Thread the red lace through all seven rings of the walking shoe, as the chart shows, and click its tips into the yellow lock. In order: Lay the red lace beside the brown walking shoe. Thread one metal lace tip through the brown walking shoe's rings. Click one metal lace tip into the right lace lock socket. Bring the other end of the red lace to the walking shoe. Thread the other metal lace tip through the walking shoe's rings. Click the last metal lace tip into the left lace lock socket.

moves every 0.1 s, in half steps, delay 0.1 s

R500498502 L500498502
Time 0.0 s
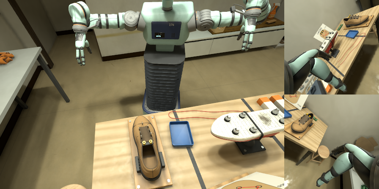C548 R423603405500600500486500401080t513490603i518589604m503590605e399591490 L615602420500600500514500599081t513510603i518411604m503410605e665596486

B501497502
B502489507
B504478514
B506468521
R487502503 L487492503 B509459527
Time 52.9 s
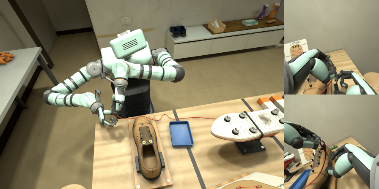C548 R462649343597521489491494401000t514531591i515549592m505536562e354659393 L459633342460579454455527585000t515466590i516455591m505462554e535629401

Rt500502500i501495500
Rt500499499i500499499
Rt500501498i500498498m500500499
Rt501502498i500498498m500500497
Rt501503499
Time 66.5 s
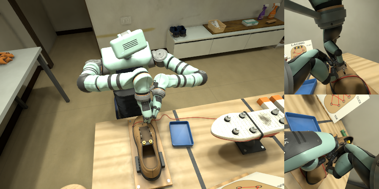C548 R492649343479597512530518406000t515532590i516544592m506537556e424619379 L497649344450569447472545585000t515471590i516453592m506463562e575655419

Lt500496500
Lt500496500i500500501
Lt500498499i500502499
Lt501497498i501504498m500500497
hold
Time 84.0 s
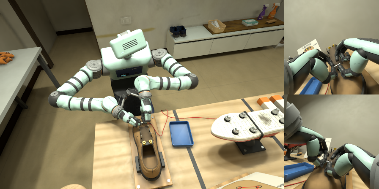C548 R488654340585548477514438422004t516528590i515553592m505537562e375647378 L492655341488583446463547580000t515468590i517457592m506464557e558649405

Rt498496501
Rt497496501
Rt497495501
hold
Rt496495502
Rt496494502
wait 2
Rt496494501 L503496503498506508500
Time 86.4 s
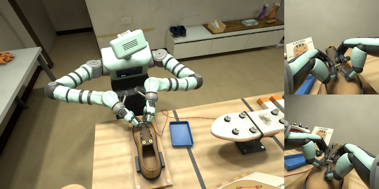C548 R488655340573567484523454414011t512521590i515553592m505537562e378632379 L492655340463576446466543584000t515469590i517457592m506464557e567655411

hold
Rt501504500
hold
L497498503
hold
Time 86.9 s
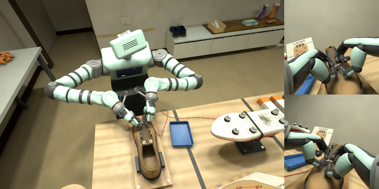C548 R488655340573566484523454414006t514526590i515553592m505537562e378632379 L492655340463576446466543584000t515469590i517457592m506464557e567654411

hold
hold
R500498502495496511500
R500498500491494520500
R502496500488494524500
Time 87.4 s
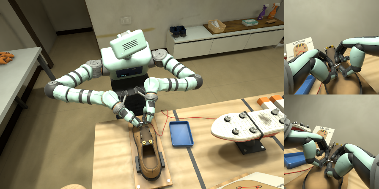C548 R488655340569570483527453416006t514526590i515553592m505537562e378630380 L492655341463576446466543584000t515469590i517457592m506464557e566655411

R501496502488492524500
R501496502492494515500
hold
hold
Ri500497500
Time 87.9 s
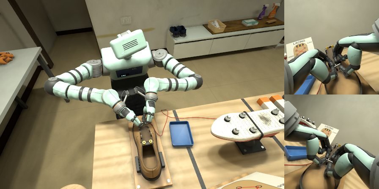C548 R488655340560577481537452421006t514526590i515553592m505537562e380625381 L492655341463576446466543584000t515469590i517457592m506464557e566655411

Rt501503501i501495500
Ri501495500
Rt500503500i501494499
Rt500503500i500499499
Rt500503500
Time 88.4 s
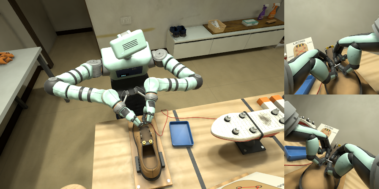C548 R488655339561577481537452421001t515529591i515549593m505537562e380625381 L492655340463576446466543584000t515469590i517457592m506464557e566655411

Rt500499499i500497498
Rt500501499i501494498m500500498
Rm501500497
Rt500502499i501495498
R499498504m500500497
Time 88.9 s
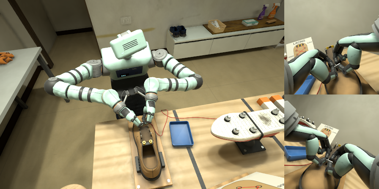C548 R488655339561577481537452421001t515530590i515549593m505537560e380625381 L492655340463576446466543584000t515469590i517457592m506464557e566655411

Rt500501499
Rm500500497
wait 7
Ri501495497
hold
hold
hold
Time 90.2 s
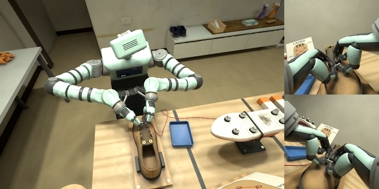C548 R488655339560577481537452421000t515530590i515549592m506537556e380625381 L492655340463576446466543584000t515469590i517457592m506464557e566655411

hold
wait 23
Rt501500500
hold
hold
Rt499500500
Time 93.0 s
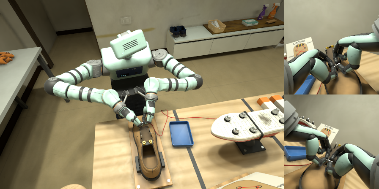C548 R488655339560577481537452421000t515530590i515549592m506537556e380625381 L492655340463576446466543584000t515469590i517457592m506464557e566655411

Rt499500500
hold
hold
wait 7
R497498503
R495498503 L498496501
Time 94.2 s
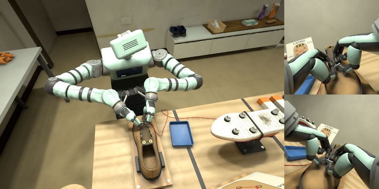C548 R488655339560577481537452421001t515530590i515549592m506537556e380625381 L492655340463576446466543584000t515469590i517457592m506464557e566655411

hold
R497496503t500502499
Ri500498500
L499496504
hold
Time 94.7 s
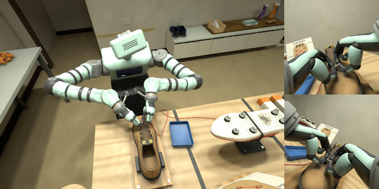C548 R488655339560577481537452421000t515530590i516545590m506537556e380625381 L492655340463576446466543584000t515469590i517457592m506464557e566655411

Rt500502500
Ri500498499
hold
Rt500502499
Lt500499500i500502498
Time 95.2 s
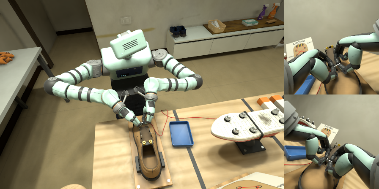C548 R488655339560577481537452421000t515531590i516545591m506537556e380625381 L492655340463576446466543584000t515469590i517457592m506464557e566655411

Li500501499
Lt500501500i500499500
L500496502t500502500
Lt500503500i500498500
Lt500503500i500497500
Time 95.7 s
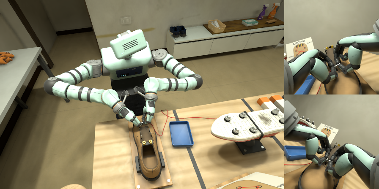C548 R488655339560577481537452421000t515531590i516545591m506537556e380625381 L492655340463576446466543584000t515470590i516456592m506464557e566655411

Ri500497499 Lt500507501i499492500m500500501
Lt500511501i499489500m500500503
Lt499511501i498491500m500500504
Lt500503500
Lt500498499i499497499m500500502
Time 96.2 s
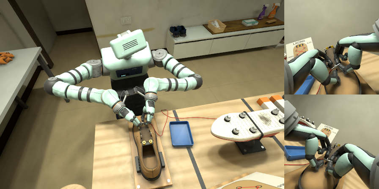C548 R488655339561577481537452421000t515531590i516544591m506537556e380625381 L491655340463576446466543584014t514481591i515446592m506464560e566655411

Lt500496499i499497500m500500502
R500496502 L503496503i499497500
R490492499 L504490507
R479486495 L508484510
R472474495 L510478511
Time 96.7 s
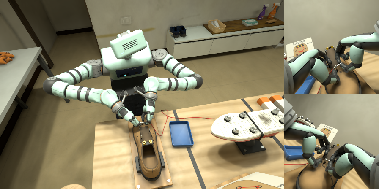C548 R486655339560577481537452421000t515531590i516544591m506537556e379625381 L492654341463576446466543584011t514477590i514443591m506464562e566654411

R466462495 L507474512i500501500
R451456498501504502500 L505470512
R432456499501506504500 L504468509
R419460500501506504500e447482544 L503476505502500499500
R412462498501508504500e446488548 L500486500507498498500
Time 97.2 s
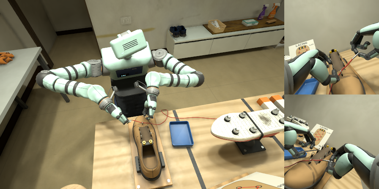C548 R472645337559579480536453419000t515531590i516544591m506537556e369620389 L494648343463576447466543584011t514477590i514444591m506464563e568650412

R410462497501508504500e446498548 L500490498509498496500
R409464499501508504500e449508547 L501492496509500496500
R409462499501508504500e453510546 L501490496507500496500
R411462500500508506500 L500490498507500496500
R411462500500508506500 L500488498509500498500
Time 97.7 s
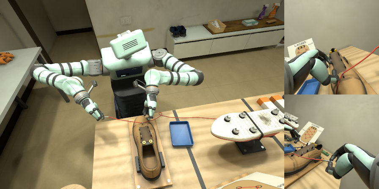C548 R446635336554581476530454416000t515531590i516544591m506537556e353620404 L494646342466581453467537587011t514477590i514444591m506464563e566646411

R411462500501508504500 L503490497509498498500
R410462497501508504500 L503492497507498496500
R410462497500508506500 L500490498507500496500
R411462500500508506500 L502490499509500496500
R411462500501508504500 L502490499509500496500
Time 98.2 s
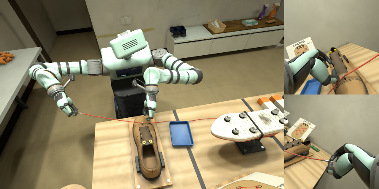C548 R420626335549583472526456414000t515531590i516544591m506537556e343626415 L494644341469586459468531590011t514477590i514444591m506464563e563643410

R411462500501510504500 L503490497507500498500
R412462498501510504500 L503490497507498498500
R414462498501508504500 L502490499507498496500
R418464499501508504500 L502492499507500496500
R432470499 L502494500
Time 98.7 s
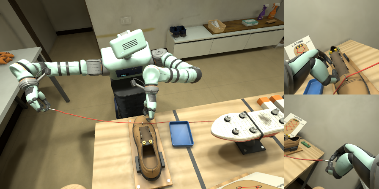C548 R395616335543585469521458412000t515531590i516544591m506537556e340629422 L495643340472590466468524592011t514477590i514444591m506464563e561639408

R451476500
R475484502 L501496502
R501496502
R543514501502498492500
R581530500503494482500
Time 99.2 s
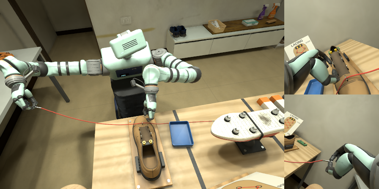C548 R386613334542585469520458411000t515531590i516544591m506537556e339630423 L495642339473590467469524592011t514477590i514444591m506464563e560638408

R595536500503492480500
R597538500505492479500
R599538501504492476500
R599538501504492476500
R599538501504492478500
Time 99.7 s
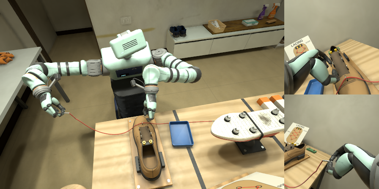C548 R411623333559577475518458411000t515531590i516544591m506537556e340629420 L495642339473590467469524592011t514477590i514444591m506464563e560638408

R599538499504492478500
R599538499504492476500
R598540498504494476500
R597540500504494478500
R599540501504492478500
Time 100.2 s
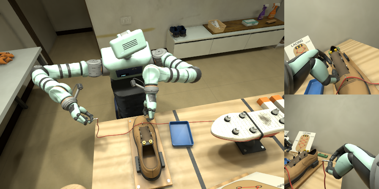C548 R441635332577562483514458410000t515531590i516544591m506537556e346627409 L495642339473590467468524592011t514477590i514444591m506464563e560638408

R600540503504492476500
R598538503504492476500
R599534501504492478500
R598528503503494480500
R600510513503496482500
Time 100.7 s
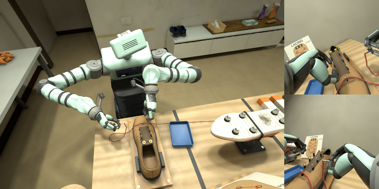C548 R466645332588547492513459410000t515531590i516544591m506537556e359637390 L495642339473590467468524592011t514477590i514444591m506464563e560638408

R596492521502498486500
R575484521e561522462
R547488516e541506477
R522492510500500498500e521504489
hold
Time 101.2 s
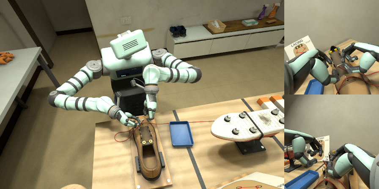C548 R489645336592539494511460409000t515531590i516544591m506537556e374647378 L495642340472590467469524592011t514477590i514444591m506464563e560638408

hold
hold
R501496502
hold
L500496502t500498500i500502500
L494502499499502504500t500496500i500505500
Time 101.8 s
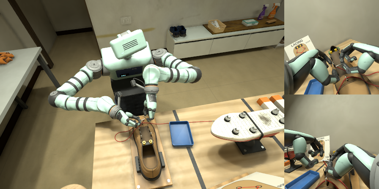C548 R489645336592538495511460409000t515531590i516544591m506537556e375647378 L495642339472590467468524592011t514477590i514444591m506464563e560638408

L489506495500504508500t500496500
L487508495500504508500t500497500i500505500
L487506495498504508500t500498500i500505500
L492502498t500498500i500505500
Lt500498500i500505500
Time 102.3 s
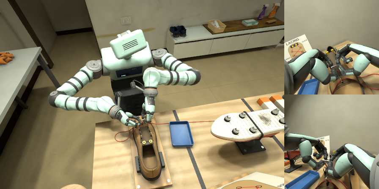C548 R489645336592538495511460409000t515531590i516544591m506537556e375647378 L492645338466588468470522593003t515473590i515451592m506464563e559641407

Lt500497500i501505500
Lt500497500i501505500
L500498502t500496500
Lt500501500i500501500
Lt500498498i500502498m500500499
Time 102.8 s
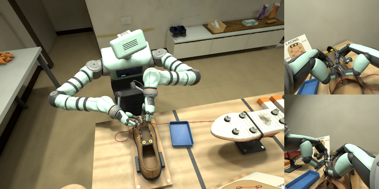C548 R489645336592538495511460409000t514531590i516544591m506537556e375647378 L491645337466588468470522593000t514470591i516456592m506464563e559642407

L499496504i500503498m500500497
Lt501496498i501504498
Lm500500497
Lm500500497
hold
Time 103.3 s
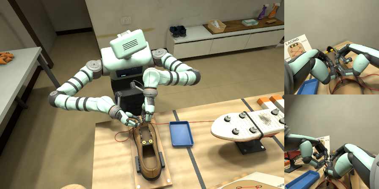C548 R489645336592538495511460409000t514531590i516544591m506537556e375647378 L491645338466588468470522593000t515469590i516457592m506464560e559642407

Rt501502500 Lm500500498
Rt500501500i500499500 Lm500500498
Rt500499500i500501500
Rt500499500i500502500
Rt500498500i500502500
Rt500497500i499503500
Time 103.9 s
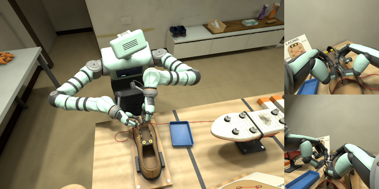C548 R489645336592538495511460409000t514530590i516545591m506537556e375647378 L491645338466588468470522593000t515469590i517457592m506464556e559642407

Rt500495501i499506500m500500501
Rt500494501i499506500m500499503
Rt500496500m500500504
Rt501500500i500503501m500500505
Rt501502500
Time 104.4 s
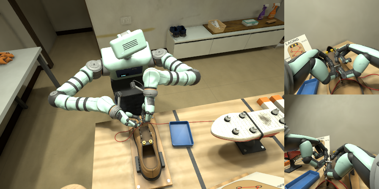C548 R489645336592538495511460409007t514523591i515551591m506536558e375647378 L491645338466588468470522593000t515469590i517457592m506464556e559642407

hold
R497496503
R487494503498498501500t500501500
R476494498497498503500 L502500500498498500500
R470508486493494513500 L503512495497486495500
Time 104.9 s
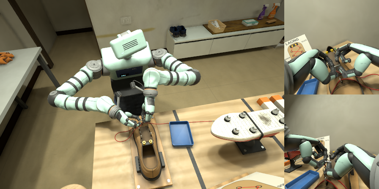C548 R488645336592538495512459409007t515525591i515553592m506537562e374646379 L491645338466588468470522593000t515469590i517457592m506464556e559642407

R473526477489490520500 L505526489496474493500
R479532478490492516500 L503528488495478495500
R487528486493496511500 L500524494497488497500
R495516497 L500512500499494498500
hold
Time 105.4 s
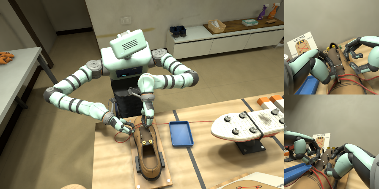C548 R481652331587549497522455414006t515526591i515553592m506537562e370642381 L492651334475588460457527586000t515469590i517457592m506464556e556643405

hold
hold
R509500504 L496500499506506491500
R517500506 L493500496510510484500
R517500504 L489500495505506489500
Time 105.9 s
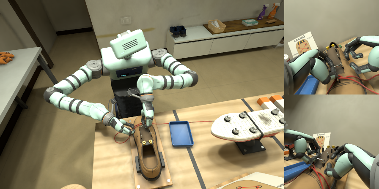C548 R482653331587550497523455414006t515526591i515553592m506537562e370643381 L492652334477590462459526587000t515469590i517457592m506464556e555643405

R514500503 L486502497501502496500
R512502503 L486502497
R512500503 L486502497
R507498504
R501496502500502502500
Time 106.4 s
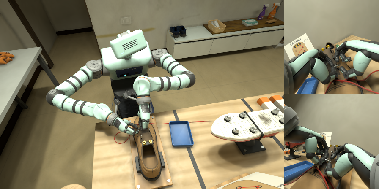C548 R486654331587550497523455414006t515526591i515553592m506537562e373645379 L489653333481592465463526589000t515469590i517457592m506464556e551642403

hold
R501498502500500500500 Lm500500501
hold
hold
Rt500502500i500497500 L500496502
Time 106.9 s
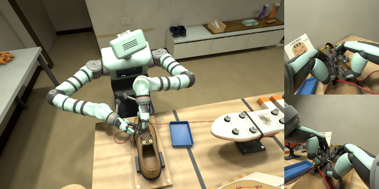C548 R486654331586550496522455414006t515526591i515553592m506537562e374645379 L488653333481592465463526589000t515469590i517457592m506464556e551642403

R499496504t500504500i500495500
Ri500495500
Rt500504500i501495500 Lt500498499
Ri500500499
Rt500500499i501497498
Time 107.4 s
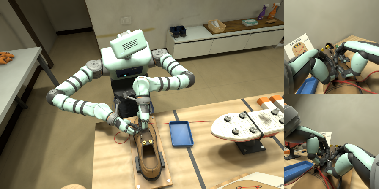C548 R486654331586550496522455414002t515529591i515550593m506537562e373644379 L488653332481592465463526589000t515469590i517457592m506464557e551642403

Rt500501498i500496497m500500498
Ri501495498m500500497
R499498504i501495498
Rt500501499m500500497
Rm500500497
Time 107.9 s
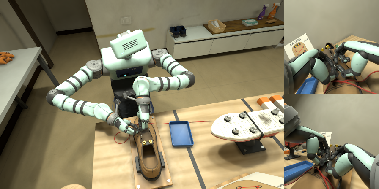C548 R486654331586550496522455414001t515530590i515550592m506537559e373644379 L488653332481592465463526589000t514469590i517457592m506464557e551642403

hold
Rm500500498
hold
R500496502
hold
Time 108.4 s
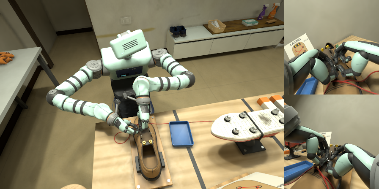C548 R485654331586550496522455414000t515531589i515550592m506537556e373644379 L488653332481592465463526589000t514469590i517457592m506464557e551642403

hold
R501496504t500501500i500497499
hold
Ri500499500
Rm500500501
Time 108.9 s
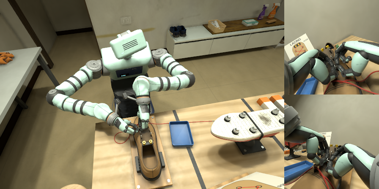C548 R485654331586550496522455414000t515531589i516545590m506537556e373644379 L488653332481592465463526589000t514469590i517457592m506464557e551642403

Rt500501500
hold
Ri500499500
hold
hold
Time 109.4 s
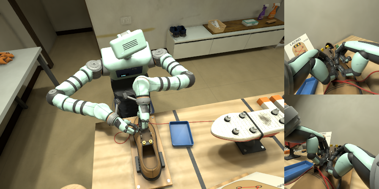C548 R485654331586550496522455414000t515531589i516545591m506537556e373644379 L488653332481592465463526589000t514469590i517457592m506464557e551642403

Rt500501500 Li500502499
Lt500501500i499498499m500500502
Ri500499500 Lt500506502i498491500m499500504
Lt500508501i498487500m499500505
Rt500501500m500500501 Lt500508501m500500502
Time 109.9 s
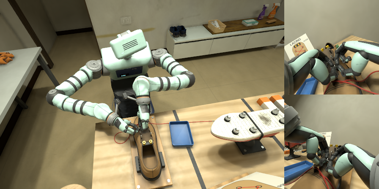C548 R485654331586550496522455414000t515531590i516544591m506537556e373644379 L488653332481592465463526589001t514472591i515453591m505464559e551642403

Ri500498500 Lt500505500m500500502
Lt500501500
hold
Rt500502499
hold
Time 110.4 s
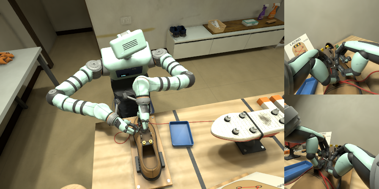C548 R485654331586550496522455414000t515531590i516544592m506537557e373644379 L488653332481592465463526589011t514477591i514444592m505464562e551642403

hold
Re505532495
Re506558493
Re510566492
Re514572495
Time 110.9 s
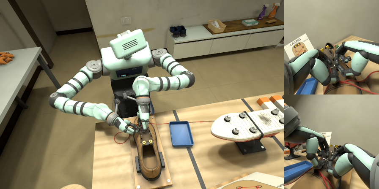C548 R485654331586550496522455414000t515531590i516544592m506537557e373650379 L488653333481592465463526589011t514477591i514444592m505464562e551642403

Re521578497
Rt500503499i500498499e529584499
R503498503e539590502
Ri500497498m500500499e550594507
Re563596512
